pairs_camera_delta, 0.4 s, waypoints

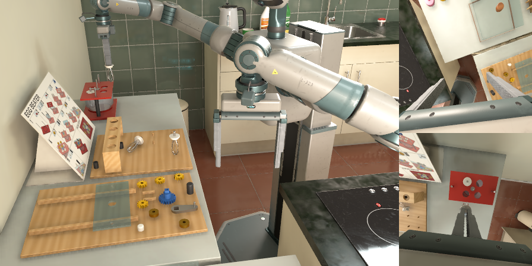R -409 -322 1728, 2 89 45, -13 -44 89, 7. L 115 67 918, 1 89 46, -100 -1 5, 128. Base. Camera 743, -1 -89 -46

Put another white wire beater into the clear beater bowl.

R: position x=-48 y=-21 z=+41 rotation rx=+0.5 ry=-1.6 rz=-0.1 grip=-7 | L: position x=+0 y=+0 z=+0 rotation rx=+0.1 ry=+0.0 rz=+0.0 | base forward=+0 left=+0 turn_left=+0.0
